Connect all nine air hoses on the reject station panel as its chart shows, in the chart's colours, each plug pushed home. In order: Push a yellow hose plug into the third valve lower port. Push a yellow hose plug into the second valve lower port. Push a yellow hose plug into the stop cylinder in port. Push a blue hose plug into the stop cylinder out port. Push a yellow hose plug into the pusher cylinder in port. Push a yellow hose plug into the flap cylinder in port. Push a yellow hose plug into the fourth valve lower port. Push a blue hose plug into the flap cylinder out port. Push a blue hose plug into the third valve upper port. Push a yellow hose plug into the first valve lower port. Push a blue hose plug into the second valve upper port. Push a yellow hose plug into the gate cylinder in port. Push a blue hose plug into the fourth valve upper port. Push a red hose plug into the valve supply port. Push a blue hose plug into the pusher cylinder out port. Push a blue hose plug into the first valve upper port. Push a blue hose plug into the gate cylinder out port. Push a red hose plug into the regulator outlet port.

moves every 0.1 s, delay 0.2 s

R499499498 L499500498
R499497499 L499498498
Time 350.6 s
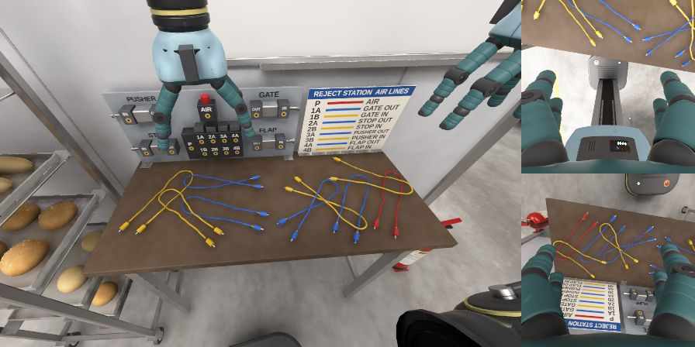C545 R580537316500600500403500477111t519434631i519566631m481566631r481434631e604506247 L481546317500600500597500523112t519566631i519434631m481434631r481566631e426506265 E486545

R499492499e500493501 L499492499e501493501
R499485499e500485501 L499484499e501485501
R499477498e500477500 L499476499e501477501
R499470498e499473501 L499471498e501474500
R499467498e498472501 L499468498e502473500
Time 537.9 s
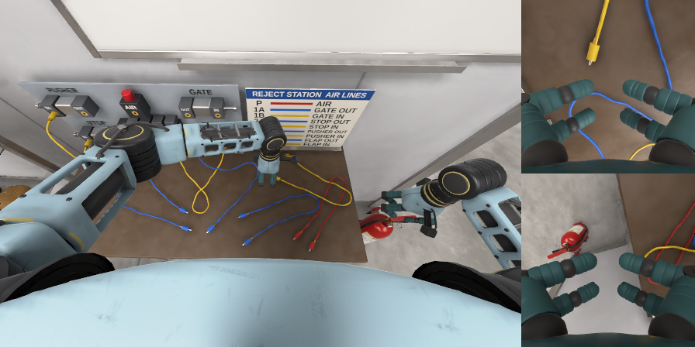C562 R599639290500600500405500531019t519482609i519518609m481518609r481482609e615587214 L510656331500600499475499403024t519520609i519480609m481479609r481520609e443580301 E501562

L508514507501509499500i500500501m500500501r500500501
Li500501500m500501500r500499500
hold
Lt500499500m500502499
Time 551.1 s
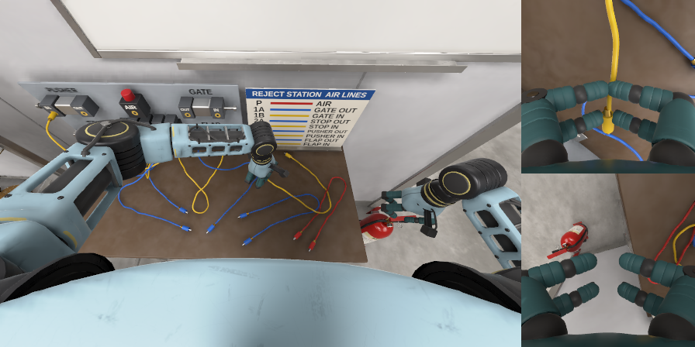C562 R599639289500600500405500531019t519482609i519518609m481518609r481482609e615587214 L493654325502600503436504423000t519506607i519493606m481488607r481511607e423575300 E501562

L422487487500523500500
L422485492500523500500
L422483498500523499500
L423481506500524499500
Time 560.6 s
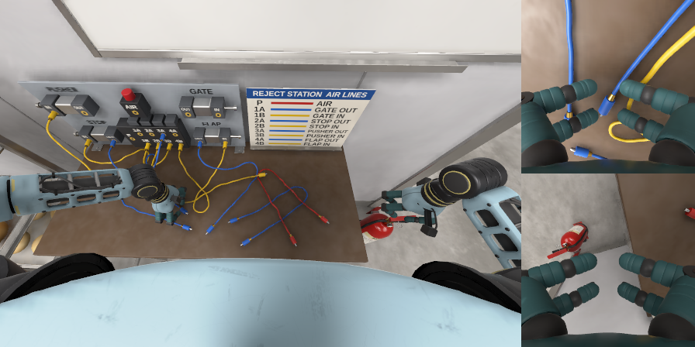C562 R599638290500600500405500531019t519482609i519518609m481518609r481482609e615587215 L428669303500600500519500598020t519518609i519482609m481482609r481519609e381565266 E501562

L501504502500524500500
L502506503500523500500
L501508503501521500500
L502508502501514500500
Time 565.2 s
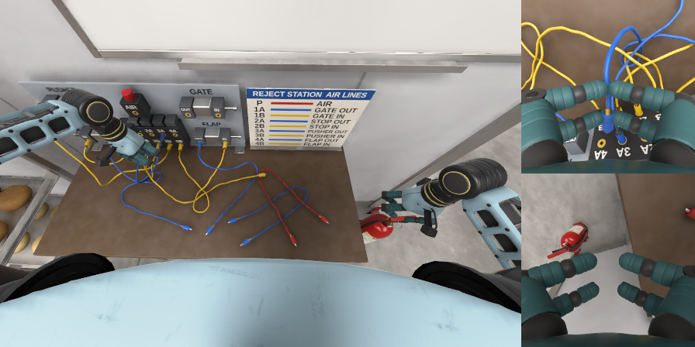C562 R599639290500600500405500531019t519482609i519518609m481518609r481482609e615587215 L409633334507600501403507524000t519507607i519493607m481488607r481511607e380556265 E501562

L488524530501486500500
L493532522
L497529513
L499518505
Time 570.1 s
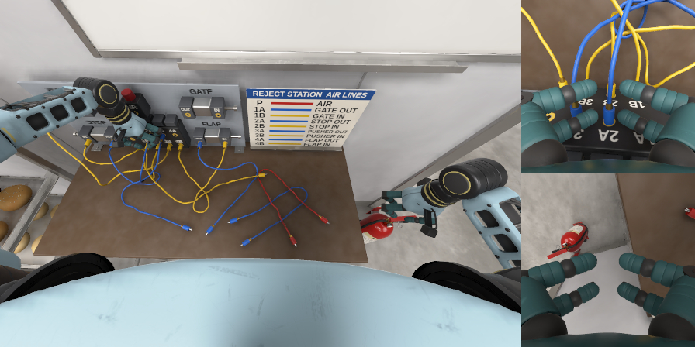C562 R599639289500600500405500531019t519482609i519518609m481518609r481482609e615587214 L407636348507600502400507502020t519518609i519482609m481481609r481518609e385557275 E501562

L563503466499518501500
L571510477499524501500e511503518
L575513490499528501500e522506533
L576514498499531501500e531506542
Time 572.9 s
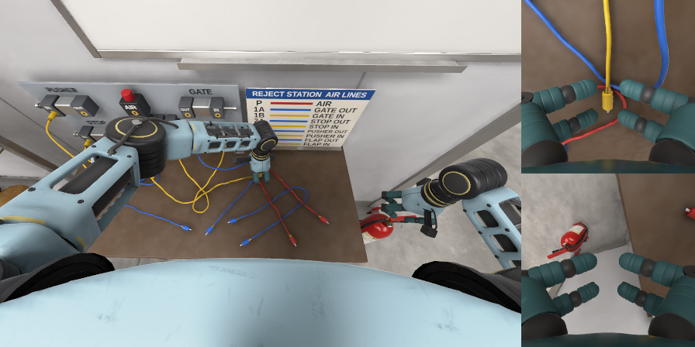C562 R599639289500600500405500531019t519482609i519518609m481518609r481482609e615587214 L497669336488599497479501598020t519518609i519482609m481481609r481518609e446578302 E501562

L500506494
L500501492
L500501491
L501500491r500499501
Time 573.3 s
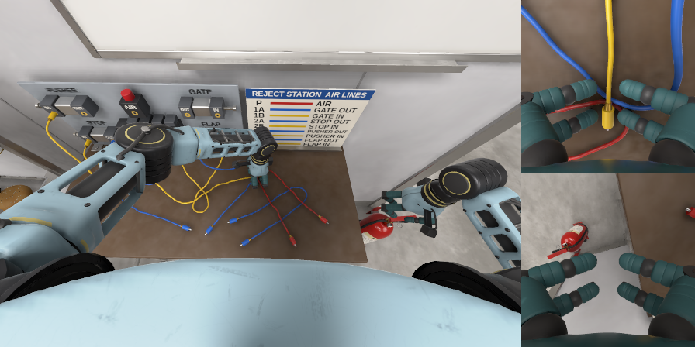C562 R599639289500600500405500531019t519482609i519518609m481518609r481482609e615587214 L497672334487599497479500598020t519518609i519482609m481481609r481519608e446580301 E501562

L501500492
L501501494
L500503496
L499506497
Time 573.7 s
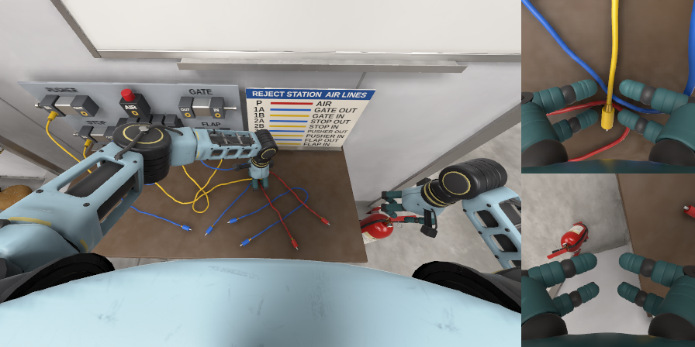C562 R599639290500600500405500531019t519482609i519518609m481518609r481482609e615587214 L497672332487599497479500598020t519518609i519482609m481481609r481518609e446580301 E501562

L499509497
L499509497t500495500i500505500m500505500r500501502
Lr500502503e506501499
Lt500495500r500503503
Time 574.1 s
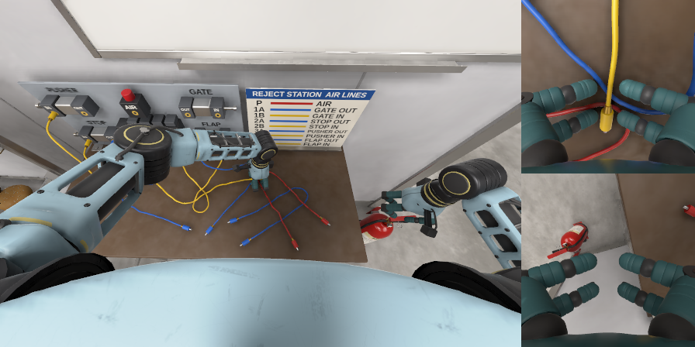C562 R599639290500600500405500531019t519482609i519518609m481518609r481482609e615587215 L497673333488599498478500598015t519516609i519484609m481484608r481518606e446580301 E501562

Lt500495500i500505500m500504501r500503504
Lt500495500i500505500m500504501r500503504
Lt500495500r500504505
Lt500495500i500505501m500503502
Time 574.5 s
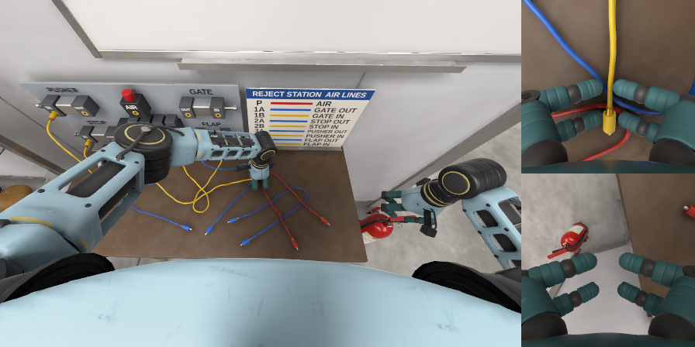C562 R599639290500600500405500531019t519482609i519518609m481518609r481482609e615587215 L497673333488599498478500598005t519510609i519489609m481488607r481519605e446580302 E501562

Lt500495500i500505500m500498502r500504505
Lt500494500i500505500
Lt500496497i500505496m500503499r500499503
Lt500491491i500513489m500511493r500491498
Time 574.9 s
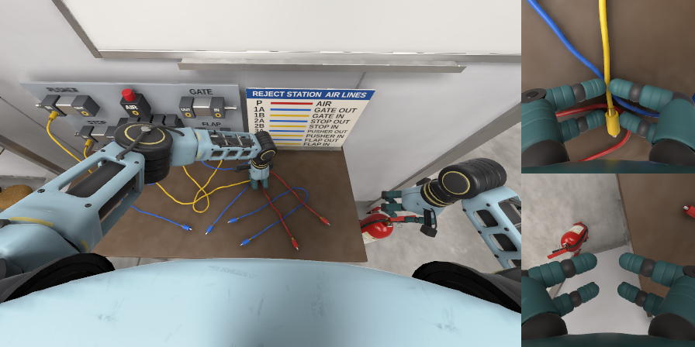C562 R599639290500600500405500531019t519482609i519518609m481518609r481482609e615587215 L497673333488599498478500598001t519507612i519490611m481490607r481519604e446580302 E501562

Lt500487487i500519482m500517487r500485493
Lt500486487i500520481m500516487r500484492
hold
Li500518483
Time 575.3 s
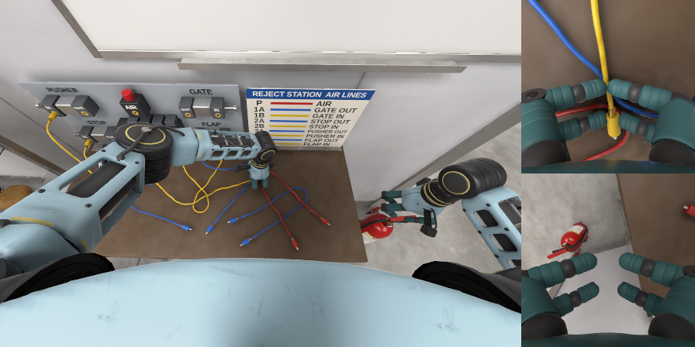C562 R599639290500600500405500531019t519482609i519518609m481518609r481482609e615587215 L497673333488599498478500598000t519506609i519493608m481494606r481517604e446580301 E501562

Lt500488489i500517484
hold
hold
L501495496
L502484497499500501500
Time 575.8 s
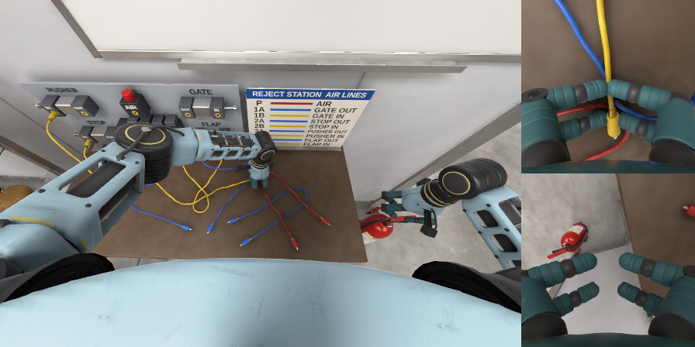C562 R599639290500600500405500531019t519482609i519518609m481518609r481482609e615587215 L497673333488599498478500598000t519506609i519493608m481494606r481517604e446580301 E501562

L501467498500494500500
L497452499501487499500m500515486
L487442496501475498500
L478436495501465497500m500516485e454468506
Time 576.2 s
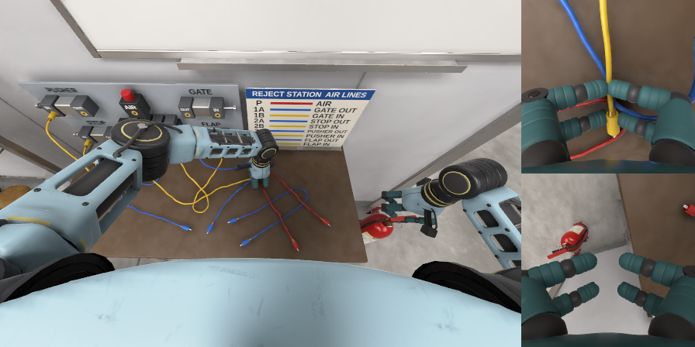C562 R599639289500600500405500531019t519482609i519518609m481518609r481482609e614587214 L497664332488599497472499596000t519505609i519494608m481493608r481517605e442575303 E501562

L470437493501458496500e448468501
L465440493502454496500i500517485e446470495
L463443492502453496500e446473489
L461444494503453497500e449475485
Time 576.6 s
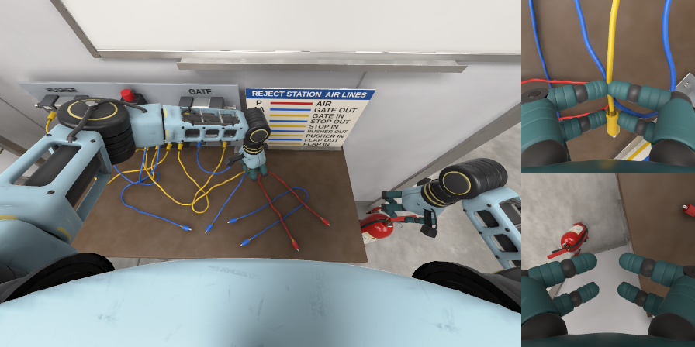C562 R599639289500600500405500531019t519482609i519518609m481518609r481482609e615587214 L489643330495600496433499575000t519505608i519494608m481493608r481517605e425564304 E501562

L459445501503455498500e455476483
L458449512503459499500e461477482
L464464528502470499500
L473481539501481499500
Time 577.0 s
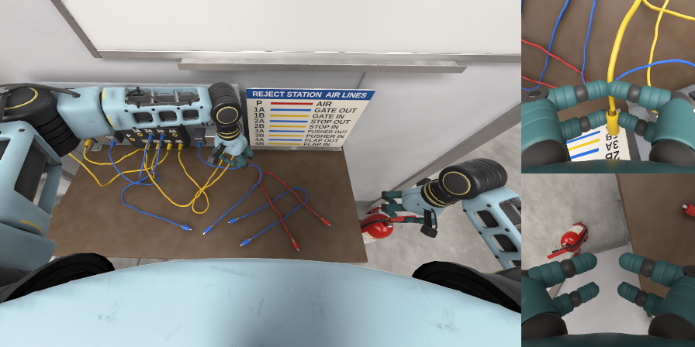C562 R599639289500600500405500531019t519482609i519518609m481518609r481482609e615587214 L478627330499600499407500535000t519505608i519494608m481493608r481517605e408556298 E501562

L483496539500491500500
L491502532
L496502518
L498500507
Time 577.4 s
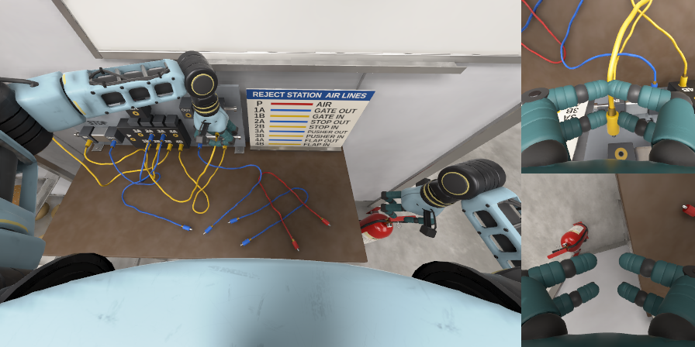C562 R599639290500600500405500531019t519482609i519518609m481518609r481482609e615587214 L469621343500600500401500513000t519505608i519494608m481493608r481517605e408555298 E501562

hold
hold
L499500499
hold
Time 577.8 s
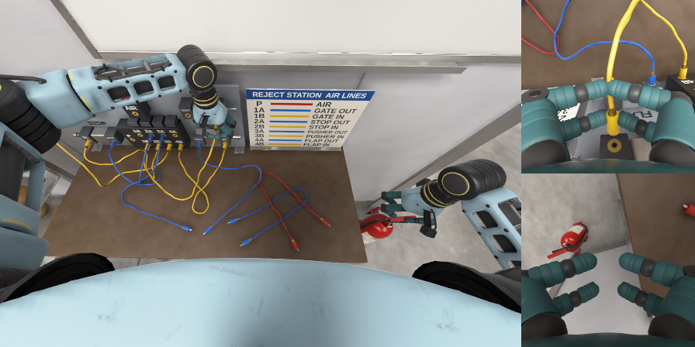C562 R599639289500600500405500531019t519482609i519518609m481518609r481482609e615587214 L469621345500600500401500513000t519505608i519494608m481493608r481517605e409555298 E501562

hold
hold
hold
hold
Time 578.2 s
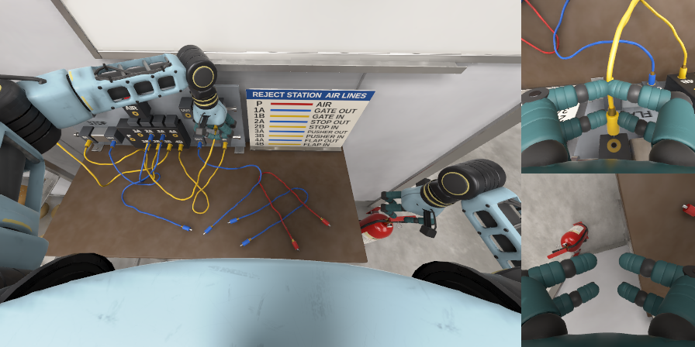C562 R599639289500600500405500531019t519482609i519518609m481518609r481482609e615587214 L469621345500600500401500513000t519505608i519494608m481493608r481517605e409555298 E501562

hold
L500498503500499500500
L501497506499498500500
L502497508
L501498508500498500500
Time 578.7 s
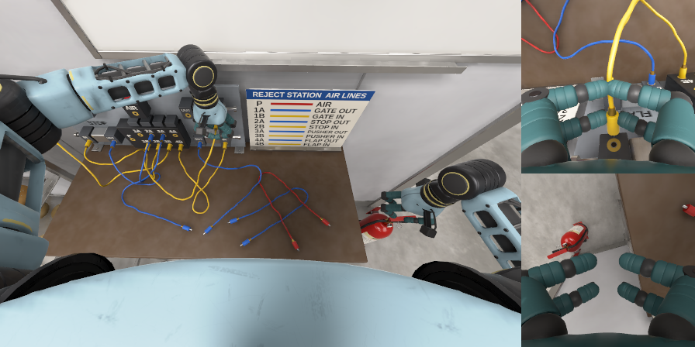C562 R599639289500600500405500531019t519482609i519518609m481518609r481482609e615587214 L469621346500600500401500512000t519505608i519494608m481493608r481517605e409555299 E501562

L500499507
L499500506
L499498504
L499496503
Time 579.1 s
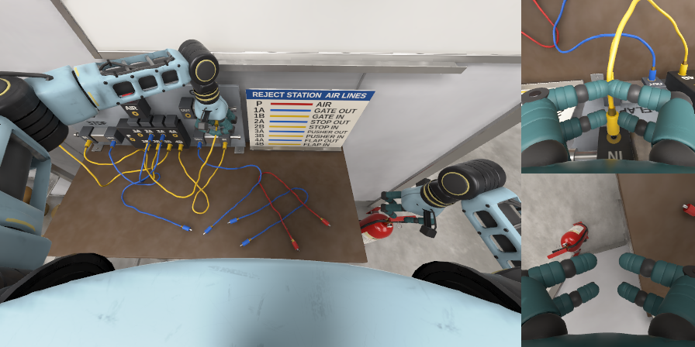C562 R599639289500600500405500531019t519482609i519518609m481518609r481482609e615587214 L469620349500600499401500511000t519505608i519494608m481493608r481517605e411555300 E501562

L500495503
L500495503r500485490
L499496504
L499498505
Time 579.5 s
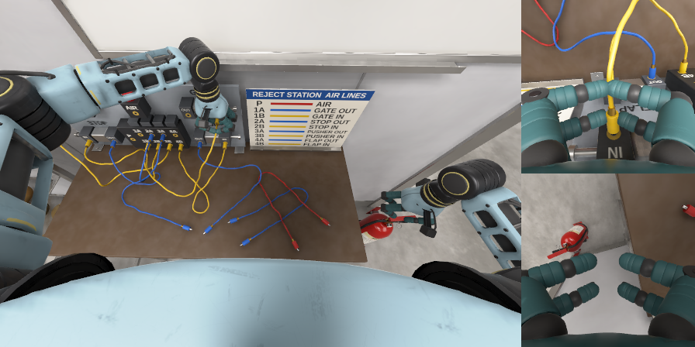C562 R599639290500600500405500531019t519482609i519518609m481518609r481482609e615587215 L469620350500600499401500511000t519505608i519494608m481493608r481517606e412555301 E501562

L499499506
L499501508
L499501510
L499501511
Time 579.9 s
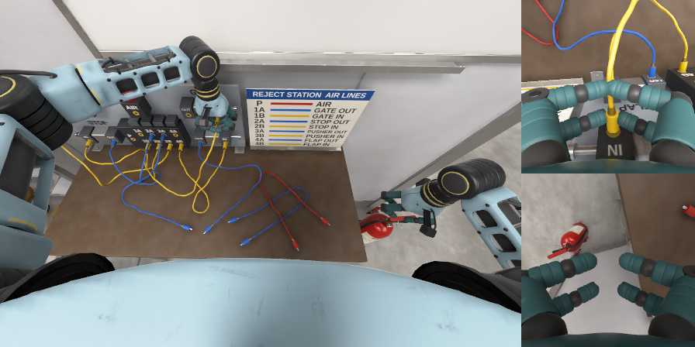C562 R599639290500600500405500531019t519482609i519518609m481518609r481482609e615587216 L469620352500600499401500511000t519505608i519494608m481493608r481516606e413555302 E501562

hold
hold
hold
hold
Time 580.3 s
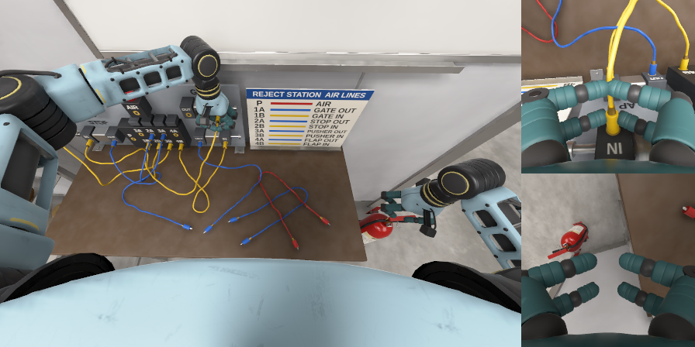C562 R599639290500600500405500531019t519482609i519518609m481518609r481482609e615587216 L469620353500600500401500511000t519505608i519494608m481493608r481516606e414556302 E501562

L499500504
L499499501
L499499499
L500499498
L500499498
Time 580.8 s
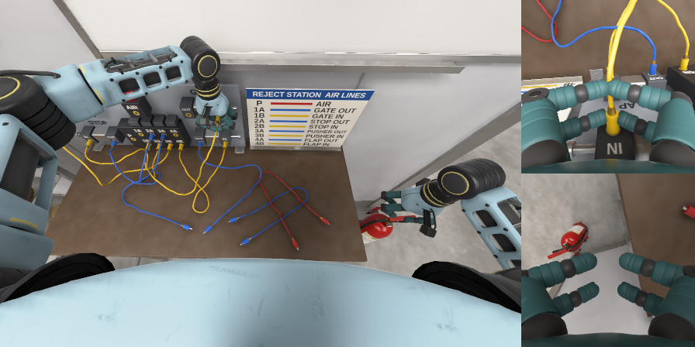C562 R599639290500600500405500531019t519482609i519518609m481518609r481482609e615587215 L469620352500600500401500511000t519505608i519494608m481493608r481516606e413556301 E501562

Lt500488490
Lt500493493i500511490m500511489r500488493
Lt500504499i500498498m500499497r500495500
Lt500512501i500489501m500490501r500501503
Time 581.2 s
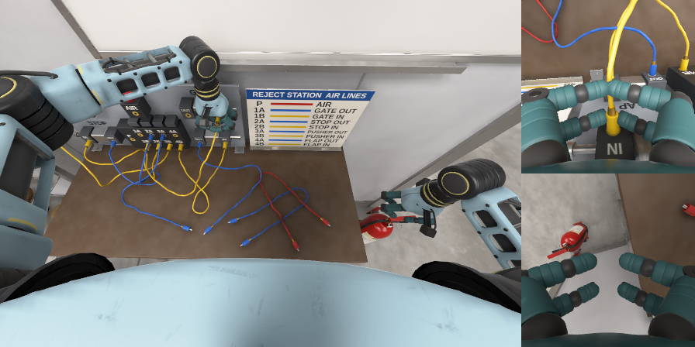C562 R599639290500600500405500531019t519482609i519518609m481518609r481482609e615587214 L469620351500600500401500511000t519506608i519494608m481493608r481516606e413555300 E501562

Lt500513501i500487501m500489500r500502503
L500500498t500511501i500489502m500490501r500502503
Lt500504500i500495501m500495500
Lm500499500r500501501
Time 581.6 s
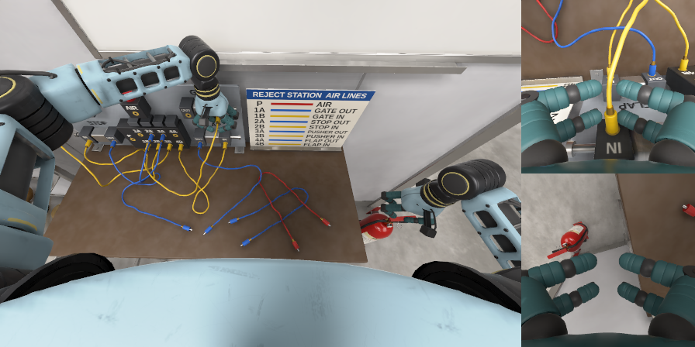C562 R599639289500600500405500531019t519482609i519518609m481518609r481482609e615587214 L469620351500600500401500511019t519518609i519483609m481483609r481518609e413555300 E501562

Lt500498500
hold
Lt500499500r500499500
hold
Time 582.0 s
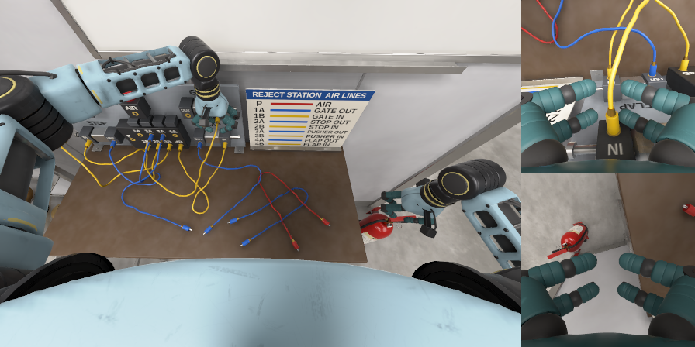C562 R599639289500600500405500531019t519482609i519518609m481518609r481482609e615587214 L469620351500600500401500511020t519518609i519481609m481481609r481519610e412555300 E501562

Lr500499499
hold
L499498498
L499490496
L499481490e493489497
L498474476e485485493
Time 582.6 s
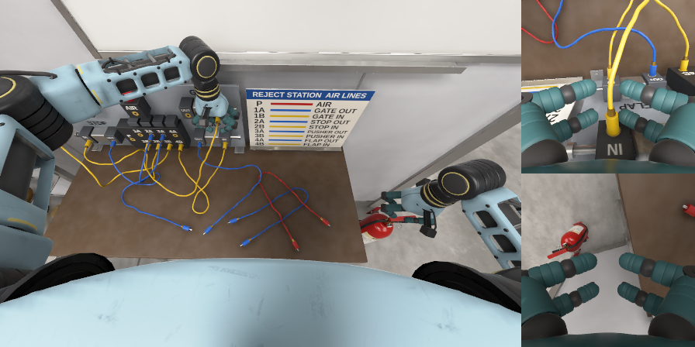C562 R599639289500600500405500531019t519482609i519518609m481518609r481482609e615587214 L469620351500600500401500511020t519518609i519481609m481482609r481519609e412555300 E501562

L497475461500499500500
L495485448499489500500
L494498442499477500500
L493510442499465500500
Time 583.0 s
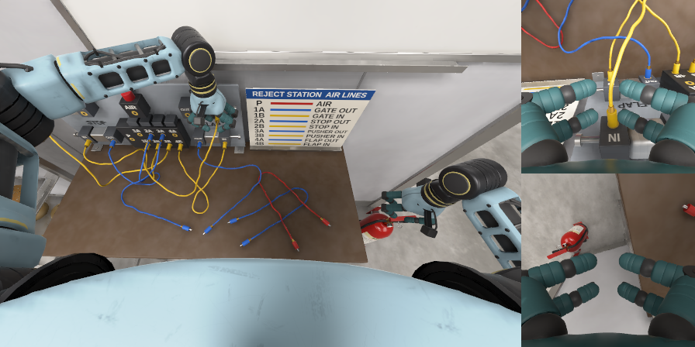C562 R599639289500600500405500531019t519482609i519518609m481518609r481482609e615587214 L469611342500600501400500510020t519518609i519481609m481482609r481518609e405550296 E501562

L493517445499457500500
L492522451499453500500e480509483
L492525457499451499500e484507485
L492528462499451499500e486509486
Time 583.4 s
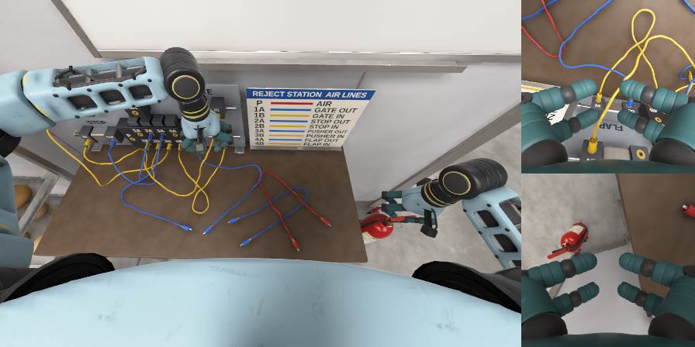C562 R599639290500600500405500531019t519482609i519518609m481518609r481482609e615587215 L466615322500600501407500462020t519518609i519481609m481482609r481518609e397553290 E501562

L491529466499451499500
L491529470499451500500
L490531472499451500500
L490532473499452500500
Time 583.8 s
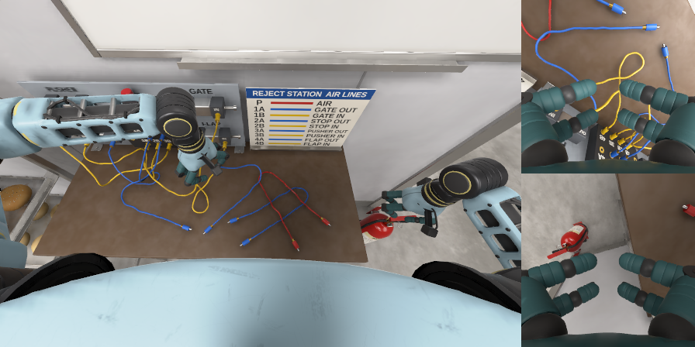C562 R599638290500600500405500531019t519482609i519518609m481518609r481482609e615587215 L464625310500600500444500417020t519518609i519481609m481482609r481518609e392556285 E501562

L490533473499452500500
L491533473500452500500
L491534473500451500500e492515486
L491537471500451500500e493517485
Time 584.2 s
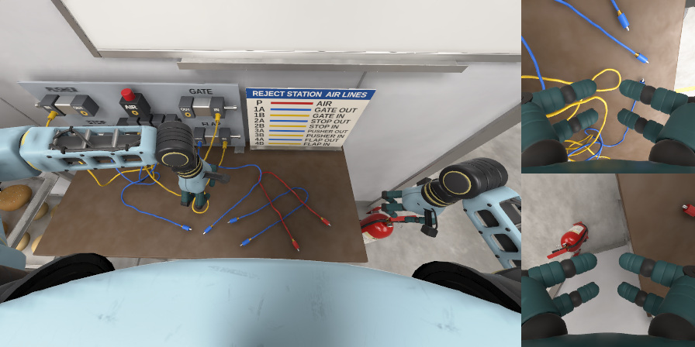C562 R599638290500600500405500531019t519482609i519518609m481518609r481482609e615587215 L461635302500600500491500400020t519518609i519481609m481482609r481518609e389562281 E501562

L490540469500452500500e494517485
L491542467500455500500
L492542468501460500500
L493536472501473500500
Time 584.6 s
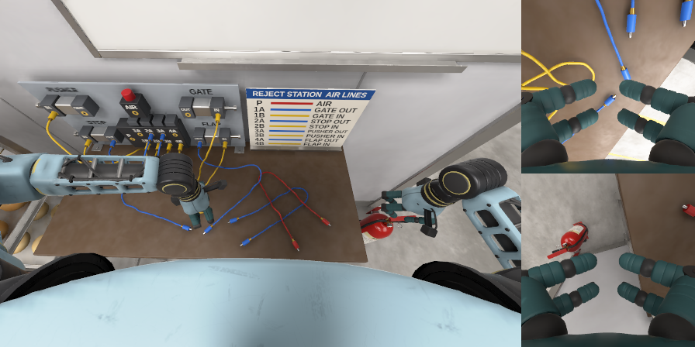C562 R599639290500600500405500531019t519482609i519518609m481518609r481482609e615587215 L458649292500600499548499412020t519518609i519481609m481482609r481518609e387569276 E501562

L495528478501486500500
L497516487500495499500
hold
hold
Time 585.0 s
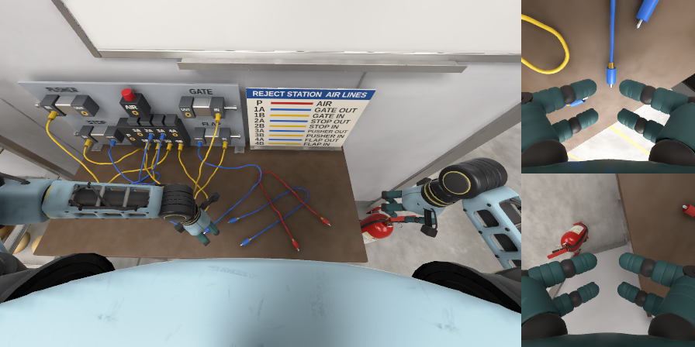C562 R599638290500600500405500531019t519482609i519518609m481518609r481482609e615587215 L456661284500600500572500431020t519518609i519481609m481482609r481518609e387574272 E501562

hold
L506505506
L513511513
L517520517501501501500
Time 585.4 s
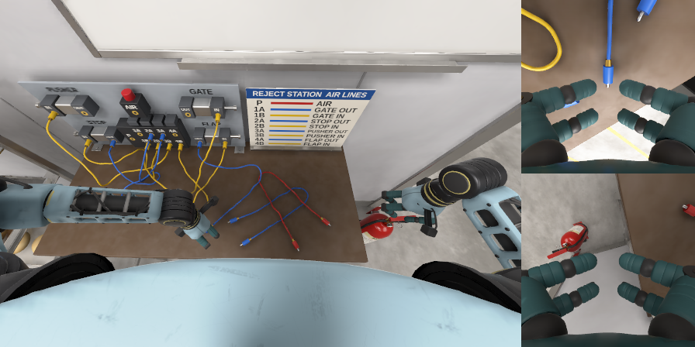C562 R599639290500600500405500531019t519482609i519518609m481518609r481482609e615587215 L456662283501600500573499431020t519518609i519481609m481482609r481518609e387574272 E501562

L517526517
L511528511e519515513
L505526505e513511508
L501517500
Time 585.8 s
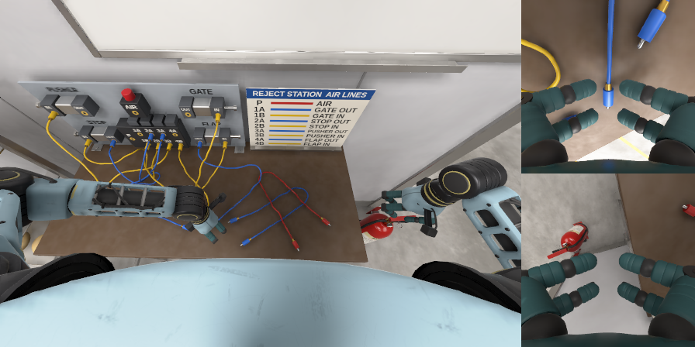C562 R599639290500600500405500531019t519482609i519518609m481518609r481482609e615587215 L461670289499600500572500431020t519518609i519481609m481482609r481518609e394580278 E501562

hold
Lt500496501i500504501m500504501r500496501
hold
Lt500496501i500504501m500504501r500496501
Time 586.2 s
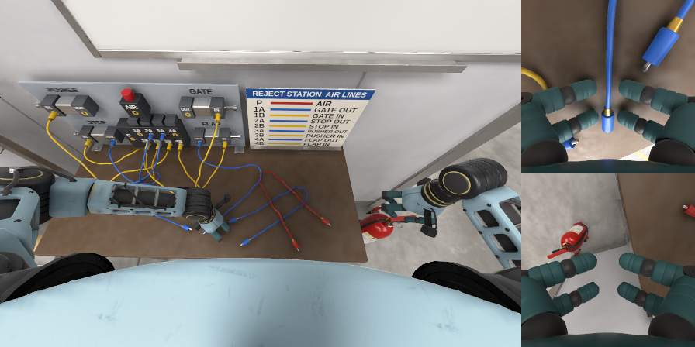C562 R599639290500600500405500531019t519482609i519518609m481518609r481482609e615587215 L462673290500600501572501431019t519517608i519482608m481482608r481517608e396581280 E501562

Lt500496501i500504501m500504501r500496501
Lt500496501i500504501m500499501r500501501
Lt500496501i500504501
Lt500496501i500504501
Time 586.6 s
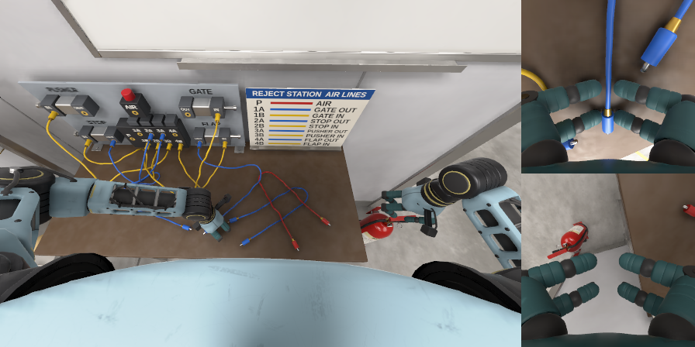C562 R599639290500600500405500531019t519482609i519518609m481518609r481482609e615587215 L462673290500600501572501431006t519510608i519488608m481486608r481513608e396581280 E501562

Lt500496501i500504501
Lt500496501
Lt500498499i500503498m500504499r500497499
Lt500494495i500511492m500512493r500489493
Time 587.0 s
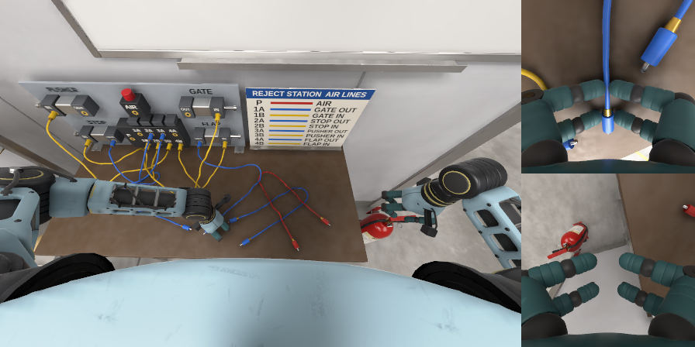C562 R599639290500600500405500531019t519482609i519518609m481518609r481482609e615587215 L462673290500600501572501430001t519508609i519490608m481486608r481514608e396581280 E501562

Lt500490491i500517486m500518487r500483487
Lt500489491i500518485m500517486r500483486
hold
hold
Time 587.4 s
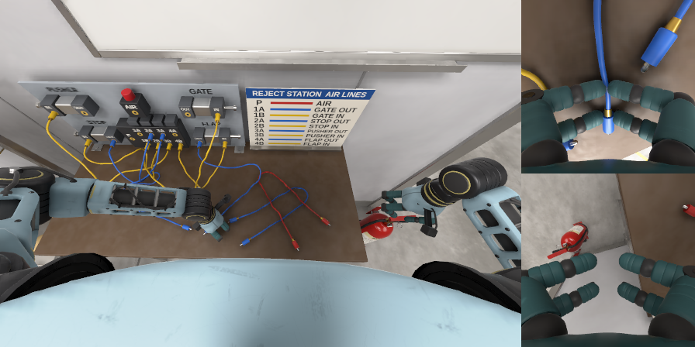C562 R599639290500600500405500531019t519482609i519518609m481518609r481482609e615587215 L462674290500600501572501431000t519507607i519491607m481489607r481512607e396581280 E501562

hold
L498497499
L498490499
L499484499
L500482498
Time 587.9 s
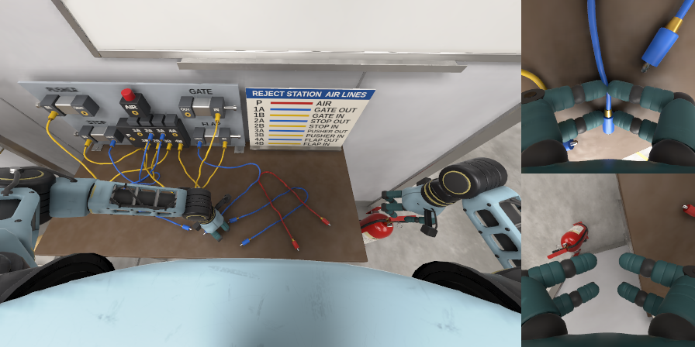C562 R599638290500600500405500531019t519482609i519518609m481518609r481482609e615587215 L462673289500600500572501431000t519507607i519491607m481489607r481512607e396581279 E501562

L501488498
L501494498
hold
hold
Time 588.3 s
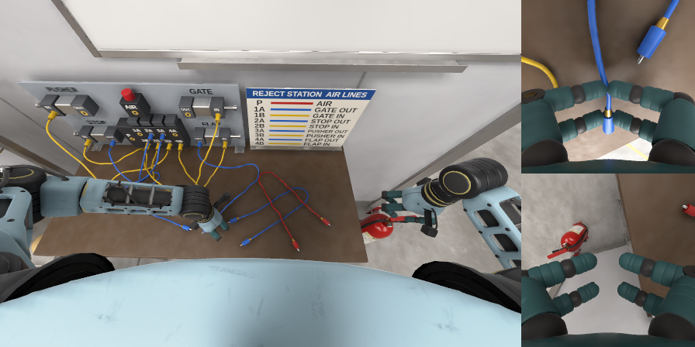C562 R599638290500600500405500531019t519482609i519518609m481518609r481482609e615587215 L462668289500600501572501431000t519507607i519492607m481489607r481512607e394579279 E501562

hold
Li500516486m500515487r500484487
Lt500494495i500511491m500511492r500488492
Lt500504499i500500498m500501498r500498498
Lt500510502i500492502m500494502r500505502
Lt500511502i500490502m500493502r500506502
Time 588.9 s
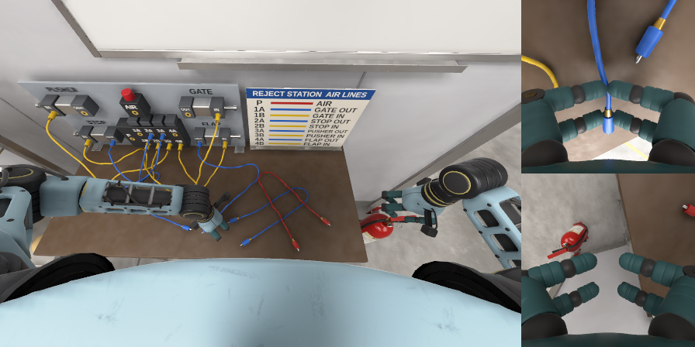C562 R599638290500600500405500531019t519482609i519518609m481518609r481482609e615587215 L462668289500600500572501431002t519509607i519491607m481487607r481513607e394579279 E501562

Lt500509502i500490502m500494502r500506502
Lt500504500i500495501
Lt500501500m500499500r500501500
L499498499t500499500
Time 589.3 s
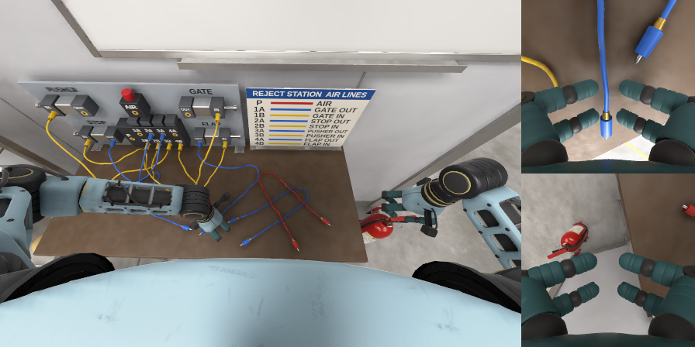C562 R599638290500600500405500531019t519482609i519518609m481518609r481482609e615587215 L462668289500600500572501431021t519519609i519482609m481481609r481518609e394579279 E501562

L499492499
L498485498
L492481491
L486483485
